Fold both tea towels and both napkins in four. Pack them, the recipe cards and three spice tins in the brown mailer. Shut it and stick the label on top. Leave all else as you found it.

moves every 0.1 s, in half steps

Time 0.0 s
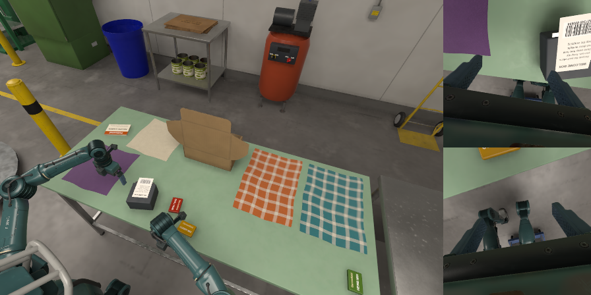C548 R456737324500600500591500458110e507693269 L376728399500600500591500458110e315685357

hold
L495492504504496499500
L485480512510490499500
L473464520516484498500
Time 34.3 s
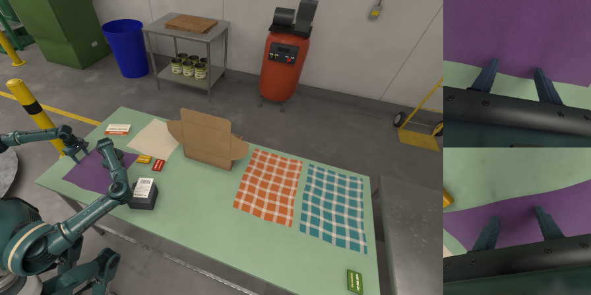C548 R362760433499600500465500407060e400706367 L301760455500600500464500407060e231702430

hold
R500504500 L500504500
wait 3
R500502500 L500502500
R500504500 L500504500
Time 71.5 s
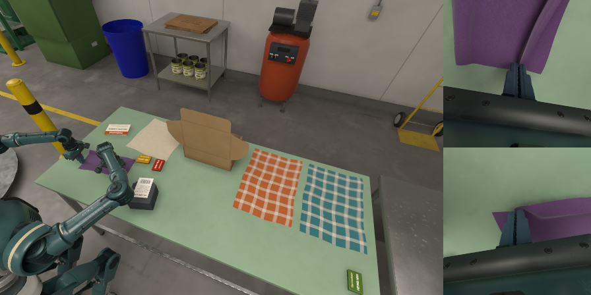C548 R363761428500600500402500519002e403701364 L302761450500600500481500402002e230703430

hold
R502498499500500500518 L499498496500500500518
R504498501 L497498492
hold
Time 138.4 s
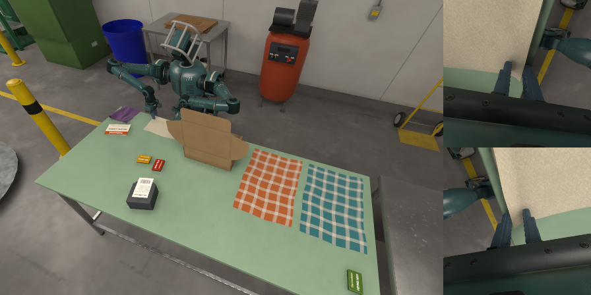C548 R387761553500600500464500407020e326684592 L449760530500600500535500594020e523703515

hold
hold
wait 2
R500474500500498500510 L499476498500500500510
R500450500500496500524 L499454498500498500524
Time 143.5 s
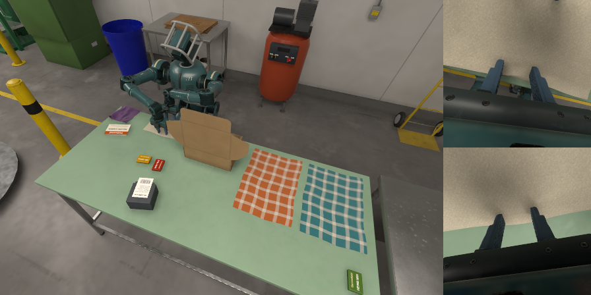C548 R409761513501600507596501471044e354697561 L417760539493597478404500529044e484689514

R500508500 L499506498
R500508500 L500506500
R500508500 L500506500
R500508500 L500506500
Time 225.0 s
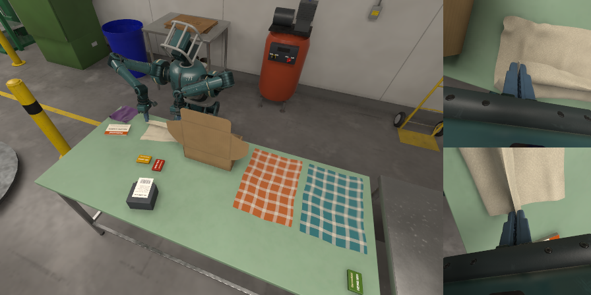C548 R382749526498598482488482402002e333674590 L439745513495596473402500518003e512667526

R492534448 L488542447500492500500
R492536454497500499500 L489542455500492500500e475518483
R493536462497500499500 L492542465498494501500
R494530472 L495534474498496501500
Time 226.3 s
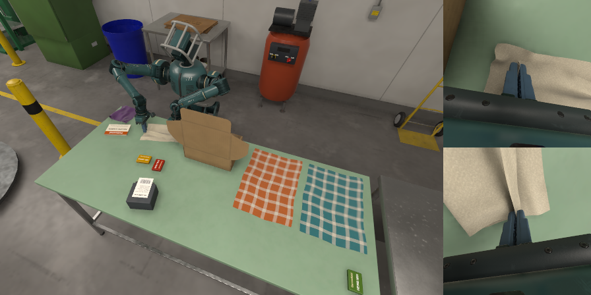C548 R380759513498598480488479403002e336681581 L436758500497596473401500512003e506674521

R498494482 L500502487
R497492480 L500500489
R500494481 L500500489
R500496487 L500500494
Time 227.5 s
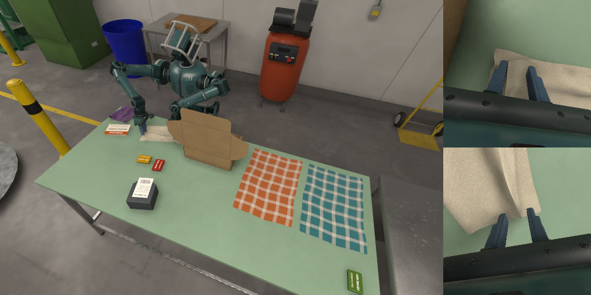C548 R379757508498598480488480403037e338682579 L436758497497596473401500512038e506675520

hold
hold
hold
hold
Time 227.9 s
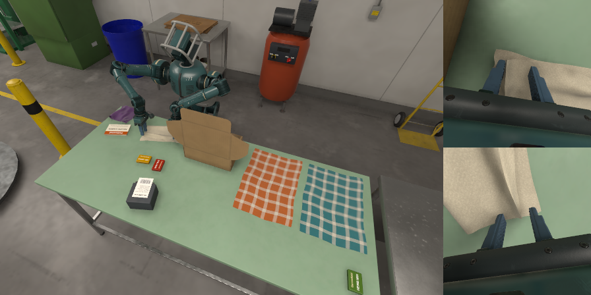C548 R379757508498598480488480403040e338682579 L436758497497596473401500512041e506675520

hold
R500478500500500500516 L500476500500500500516
R499454498500500500520 L500452500500500500520
R499440498500494500500e504474511 L501436504e515472518
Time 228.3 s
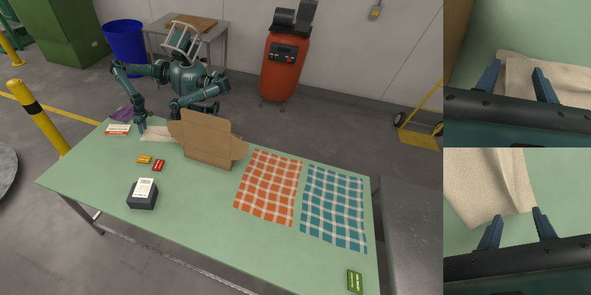C548 R379751508498598480489479403054e338680580 L436752497497596473401500512058e507673521

R499440496502486499500 L502438506e513472519
R501448496506478500500 L501446508e510476518
R502458495510470499500 L500456511
R504464494510466499500 L498462513
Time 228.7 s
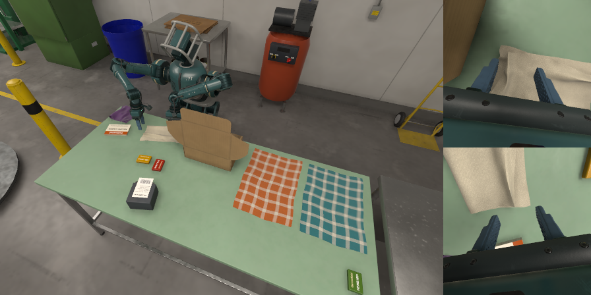C548 R379741507502599485506485401060e339677580 L436741499497596473401500512061e509668525

R504466494509466497500 L497466516
R506470494508466499500 L497470520
R508472493510466499500 L496474525
R507476491510466499500 L495478527
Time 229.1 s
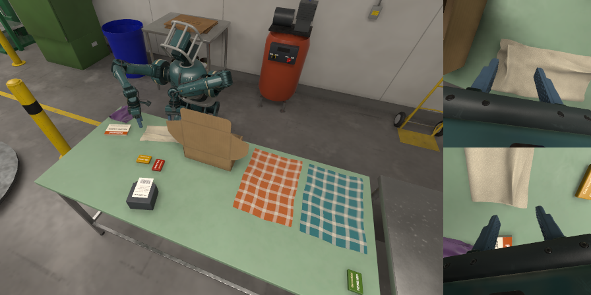C548 R381735506506600493529491405060e341678578 L435735504497596473401500512061e510665527

R507480489510466499500 L494480530
R509484488508466499500 L492484532
R511484488508468497500 L491486535
R511490488508470497500 L491490535e489482512
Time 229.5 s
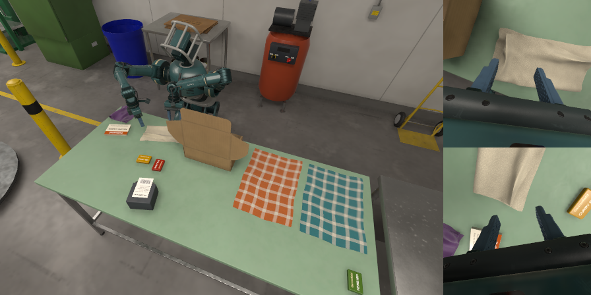C548 R382731504509600501551496414060e346680573 L434731511497596473401500512061e509663529

R509494490508472499500 L490494533
R507496491506478500500 L492498526
R506498494504484499500 L495500521
R503500497502492499500
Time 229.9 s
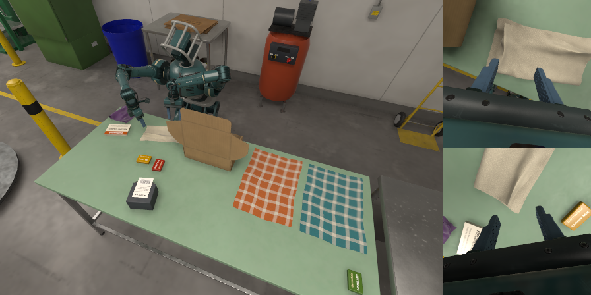C548 R384731502509599507563500422060e351681569 L432731516497596473401500512061e507660531

hold
L500500500
hold
R501500497 L499500503
R514500493500492500500 L489500510
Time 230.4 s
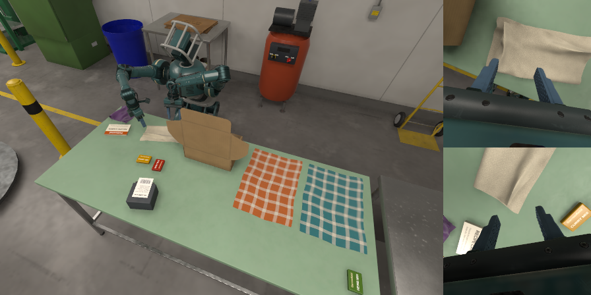C548 R384731502509599507563500423060e351681568 L432731516497596473401500512061e507660531

R532502489502484499500 L477502519498500501500
R547504483504474499500 L466504529496498499500
R557508482504468499500 L461508533496498499500
R560512483504466499500 L461510533496498501500
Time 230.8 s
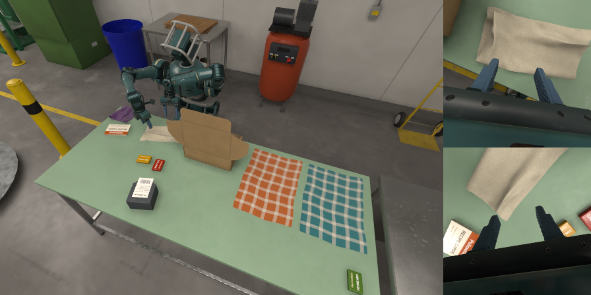C548 R394732499508599511577501436060e359683563 L424732522497595470401501511061e499658532

R557516486504466499500 L463514528496500501500e453490512
R550522491503466497500 L466520525496500501500
R543524495503466497500 L469522519494498502500
R538526499503466497500 L474526516
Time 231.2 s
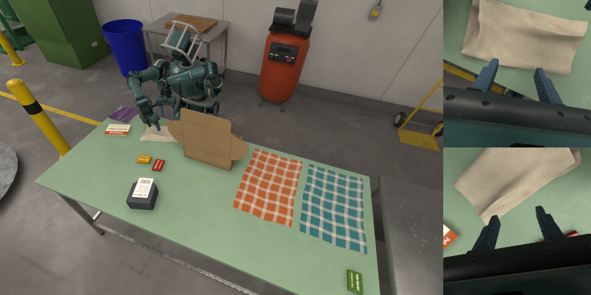C548 R404736497506599516590501457060e369687558 L417736527497594467400500510061e489657534

R535530503504466499500 L479528514496500499500
R529534505504466499500 L484532510496500499500
R524538508504466499500 L487534507496500501500
R517540511503468497500 L492538503496498501500
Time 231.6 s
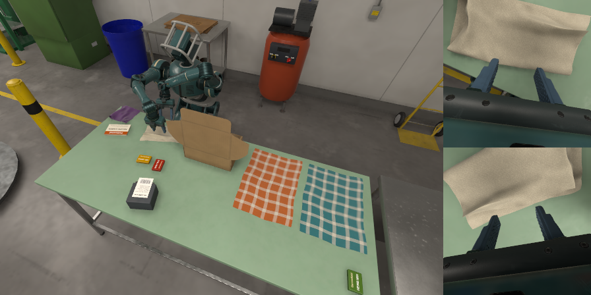C548 R410743499503598520598500481060e374691555 L414743529497593464400500510061e482658534

R512546515503472497500 L496542499496498501500
R506558517502484499500 L497554492e473514495
R502566518500494500500 L497564484
R502560516 L498560484
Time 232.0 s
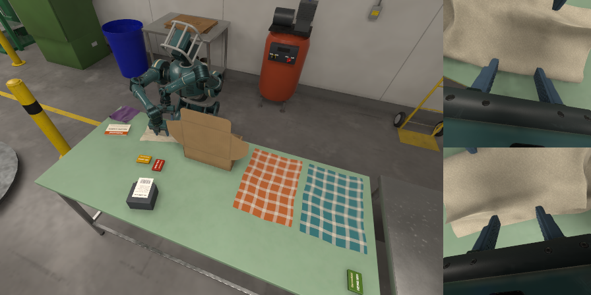C548 R412755502502598521600500491060e371696555 L414754527497593463400500509061e477661532

R498546513e484510502 L499546485
R501526508 L501526491
R499508503
hold
hold
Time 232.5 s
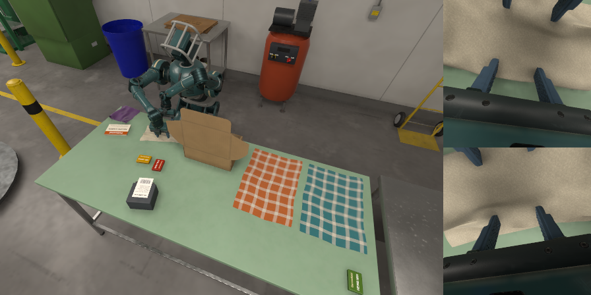C548 R411760504502598521600499491060e369697555 L414759525497593463400500509061e474664530

R500500500 L500500500
R500504500 L499502498
R501508502 L499506498
R501510502 L499508498
R501508502 L499508498
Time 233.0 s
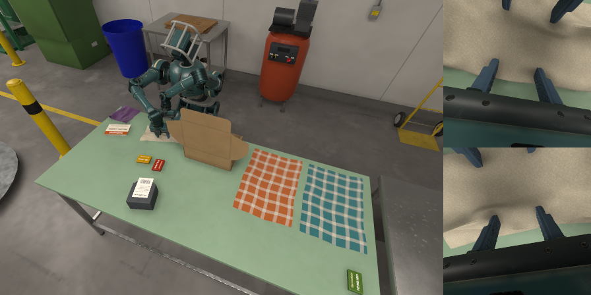C548 R412761504502598521600499491060e369698555 L414760525497593463400500509061e474665530

R501508502 L499506496
R501510502 L499506496
R501510502 L501508497
R501512502
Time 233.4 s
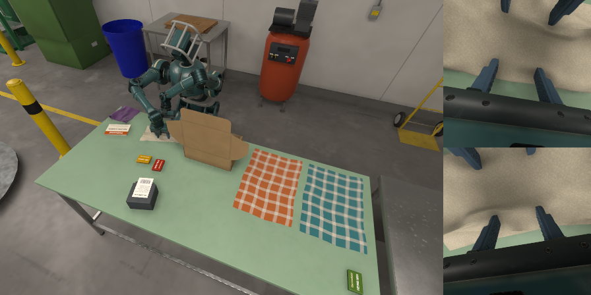C548 R412762504502598520600500491060e369698555 L413760524496593463400500509061e474665530

hold
hold
R501510502
hold
hold
R499508503502500499500
hold
hold
R500510500
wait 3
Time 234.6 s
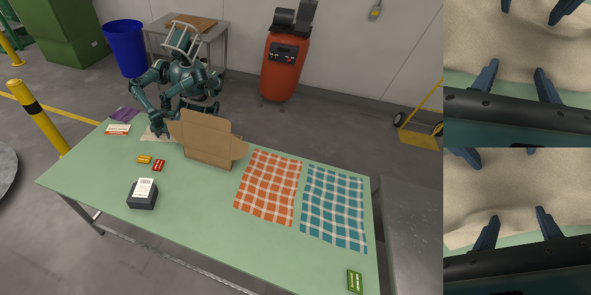C548 R412762504502598520600500491060e369698555 L413760524496593463400500509061e474665530

R498510501503500501500
hold
R498510501501500502500
hold
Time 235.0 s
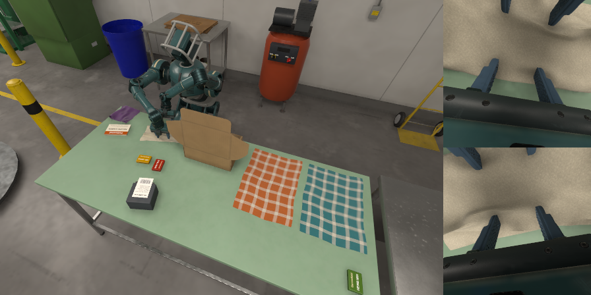C548 R412762504501598520600501491060e369698555 L413760524496593463400500509061e474665530

L501508497
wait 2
R498510501503498501496 L501508497500500500496
hold
R498510501501500502500 L499508498501500497497
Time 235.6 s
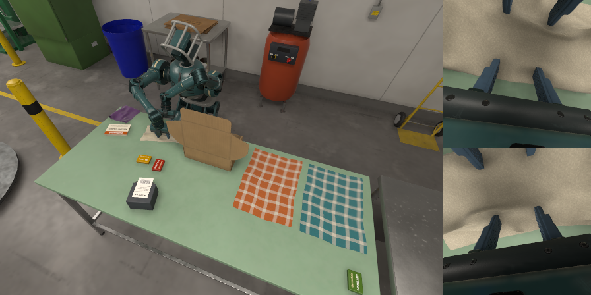C548 R412762504501598521600500491057e369698555 L413760524496593462400499509057e474665530

R498510501501500502497
hold
L502508499
R498510501501500502496 L502508499500500500496
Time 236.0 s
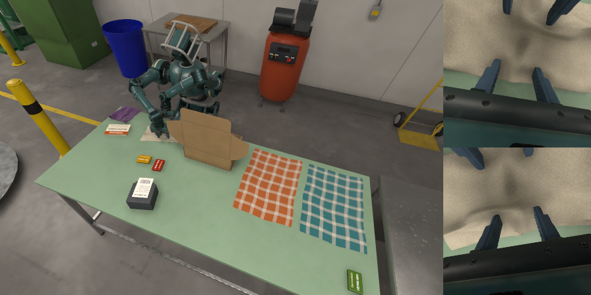C548 R412762504501598520600501491054e369698555 L413760524497593463400500509054e474665530

hold
R498510501501500502497 L502508499502500499497
hold
hold
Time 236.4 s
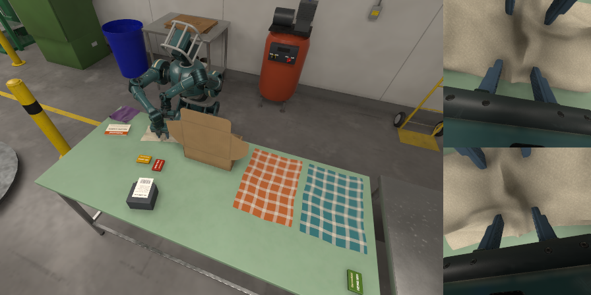C548 R412762504501598520600501491048e369698555 L413760524496593463400500509048e474665530

hold
R498510501503500501496 L502510499499500498496
hold
R498510501503500501497 L500508500500500500497
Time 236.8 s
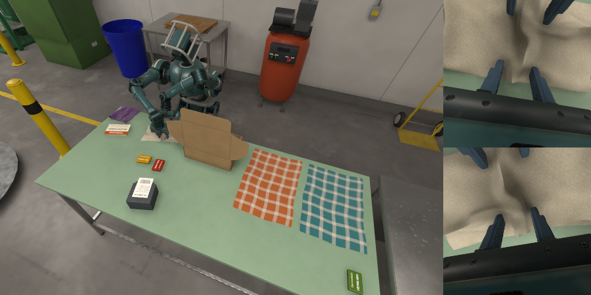C548 R412762504501598521600501491042e369698555 L413760524497593462400500509042e474665530

L502508499502500499500
R498510501501500502500
hold
R498510501501500502496 L502510499500500500496
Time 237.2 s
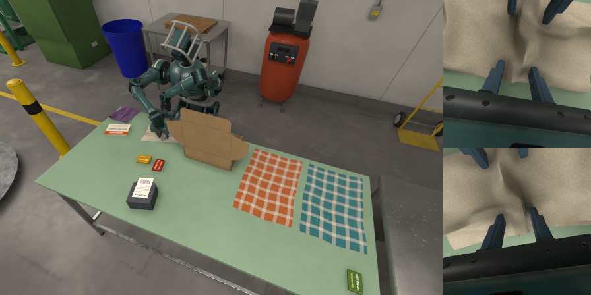C548 R412762504501598520600501491038e369698555 L413760524496593462400500509038e474665530

hold
R498510501501500502497 L500508500502500499497
hold
hold
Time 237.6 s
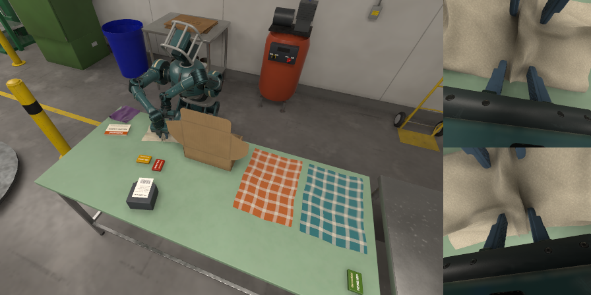C548 R412762504501598520600501491035e369698555 L413760524496593463400500509035e474665530

hold
R496510501503500501496 L499510498500500500496
hold
R498510501501500502497 L502508499501500497497
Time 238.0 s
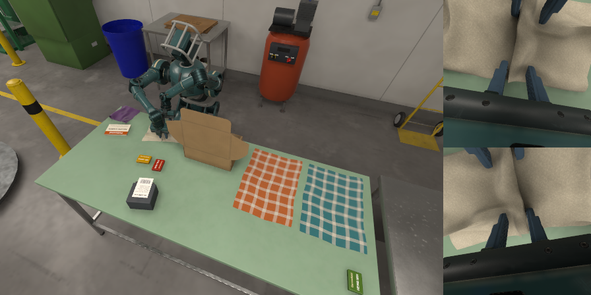C548 R412762504501598521600501491029e369698555 L413760524496592462400500509029e474665530

hold
hold
hold
R498510501503500501496 L502510499500502500496
hold
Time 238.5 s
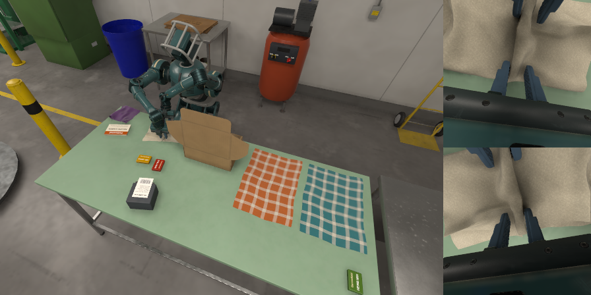C548 R412762504501598520600501491025e369698555 L413760524496593462400500509026e474665530

R498510501501500502497 L502510499502500499497
hold
R496510499500500500496 L500508500502500499496
hold
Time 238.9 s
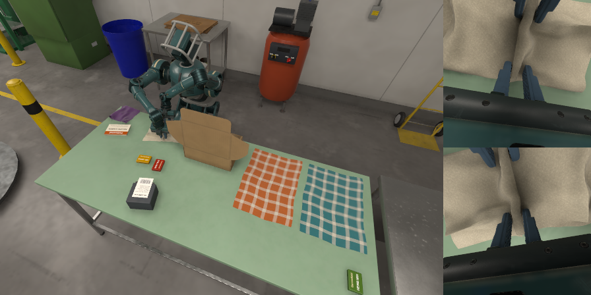C548 R412762504501598520600501491020e369698555 L413760524496593463400500509021e474665530

R496510501503500501497 L500508500500500500497
R498510501
L502510499
L500510500502500499500
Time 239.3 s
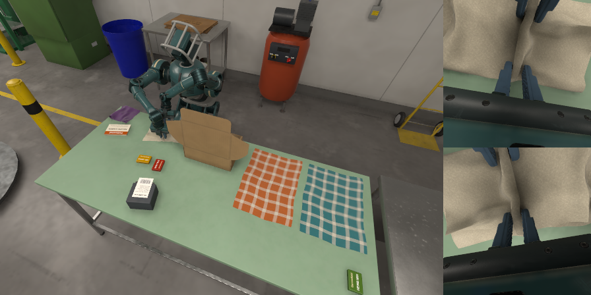C548 R412762504501598521600501491017e369698555 L413760524496592462400500509019e474665530

R498510501500500500496 L500508500502500499496
hold
R498512501501500502497 L499510498502500499496
R498510501
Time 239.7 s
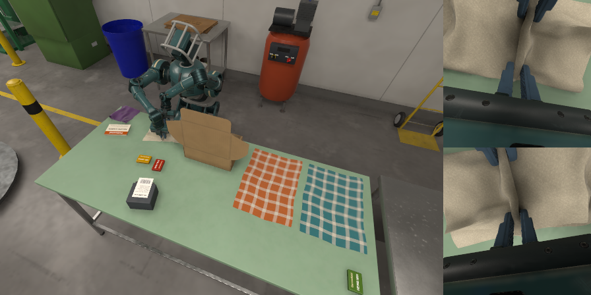C548 R412762504501598520600501491013e369698555 L413760524496593462400500509013e474665530

R498510501503500501500 L502508499
hold
R498510501502500499497 L502508499500500500497
R498510501500500500497 L499508498500500500497
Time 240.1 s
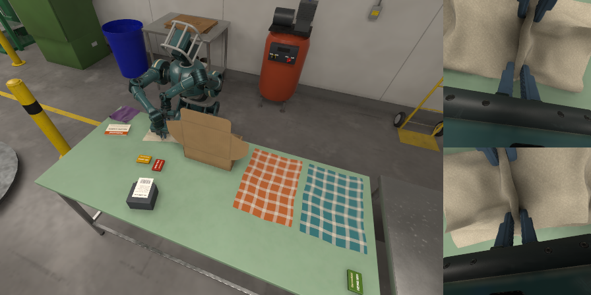C548 R412762504501598521600501491013e369698555 L413760524496593463400500509013e474665530

R498510501501500502497 L499508498500500500497
R498510501501500502497
R498510501503500501497 L502510499502500499497
R498510501502500499497
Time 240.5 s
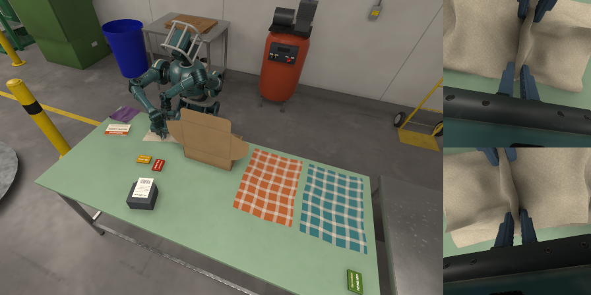C548 R412762504501598520600501491013e369698555 L413760524496593462400500509012e474665530

R498510501503500501497
R498510501501500502497
R498510501501500502497
R498510501500500500497
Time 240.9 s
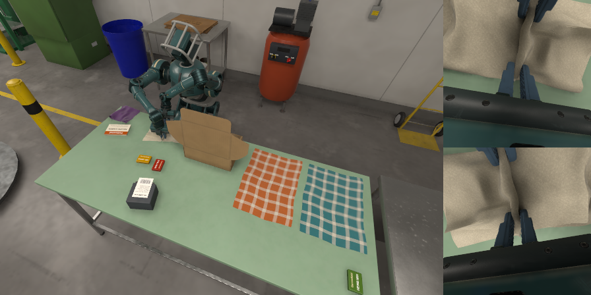C548 R412762504501598520600501491013e369698555 L413760524496593463400500509012e474665530

R498510501502500499506
hold
hold
R498510501501500502504 L500508500499500498496
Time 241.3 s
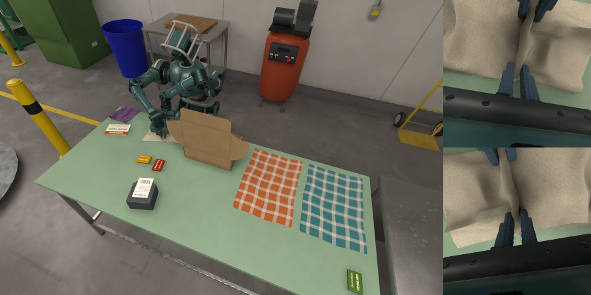C548 R412762504501598521600501491013e369698555 L413760524496593463400500509012e474665530

R498508501
L500506500
R499506498
L502506499502500499497
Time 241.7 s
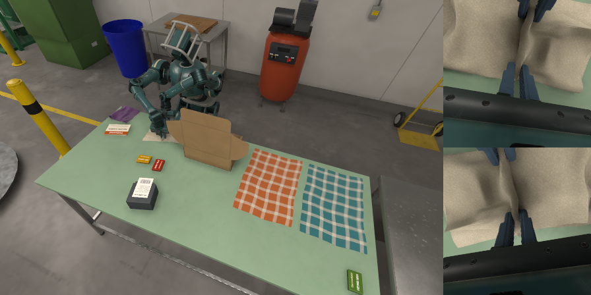C548 R412762504501598521600501491012e369698555 L413760524497592462400500509010e474665530

hold
L500506500502500499497
hold
hold
L502504499
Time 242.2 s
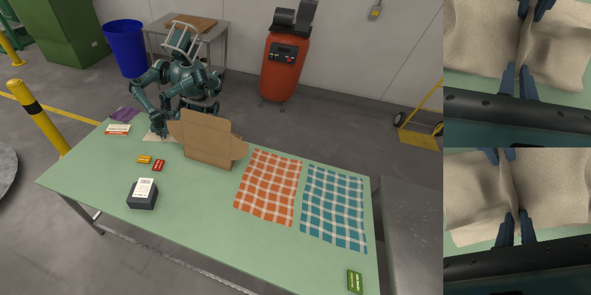C548 R412762504501598521600501491012e370698555 L413760524497593463400500509010e474665530

R498504501 L502502499
R498502501 L500500500
L500500500500500500497
R500500500 L500498500
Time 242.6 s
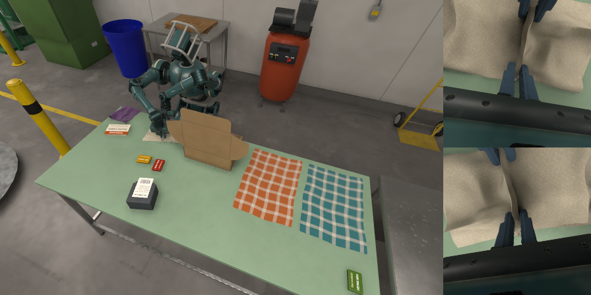C548 R412762504501598521600501491012e369698555 L413760524497593463400500509009e474665530

R499498498 L500498500500500500497
R499496498 L500496500
R500496500
R500496500 L500496500
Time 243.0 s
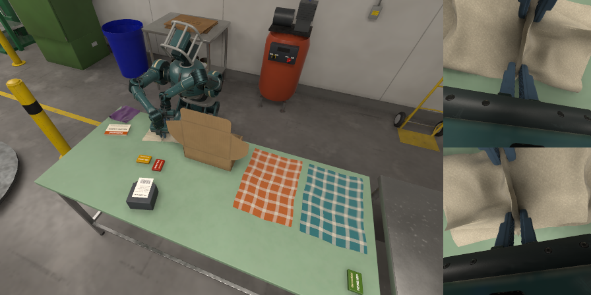C548 R412761504500598521600502491012e369698555 L413759524497593463400500509009e474665530

R500496500 L500496500
hold
hold
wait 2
R500482500 L501482502
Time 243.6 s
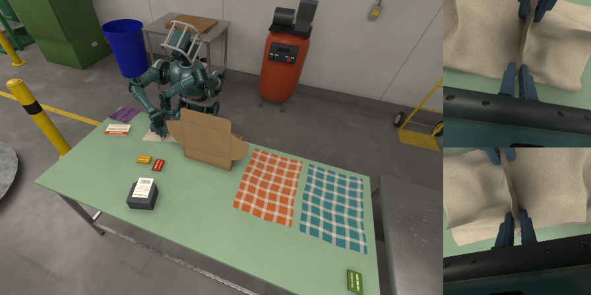C548 R412761504500598521600501491012e369697555 L413759524497593463400500509009e475665530

R500460500499500498500 L501460502
R501436502 L501438502
R501424502 L500426500
R503412501501500497500 L500414500e533468520
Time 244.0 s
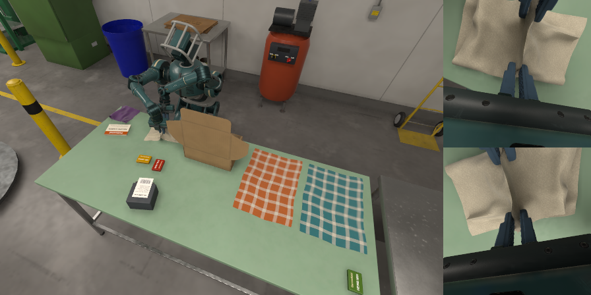C548 R411749504501598520600501491012e369692556 L414747524497593463400500509008e480661531

R503408501 L500410500e531468523
R501410502502500499500 L500412500e528472520
R500418500503502501500 L499420498500502500500e524480515
R500442500504512499500 L499446498500512500500
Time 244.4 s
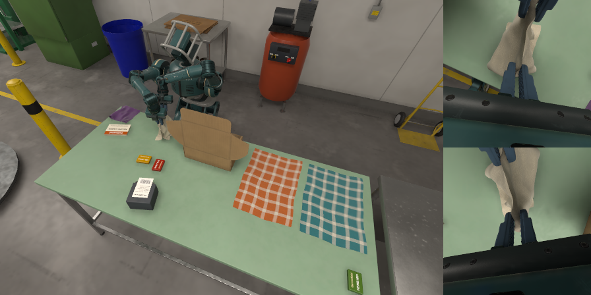C548 R412731504502598522600500490012e373684558 L414729524497593463400500509008e486655536

R498472501504522499500 L499474498500522500500
R492490501504530499500 L501490497501530497500
R488492502502534499500 L501494496502536499500
R487494505502536499500 L504494494502536499500
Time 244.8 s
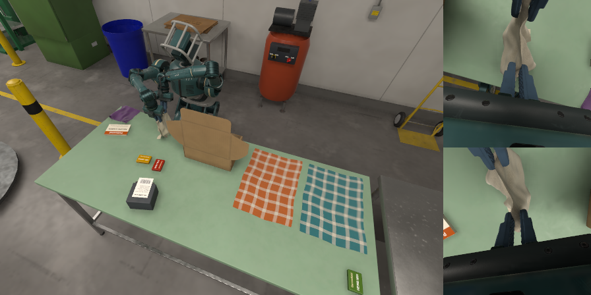C548 R410726505508597523596499471012e372683559 L414725524490593465404500529008e492656533

R483494506502538499500 L506496494502536499500
R479496505504538499500 L506496494502536499497
R477496506503536497500 L506498492502536499500e533516486
R477498508503536497500 L507498491502536499500
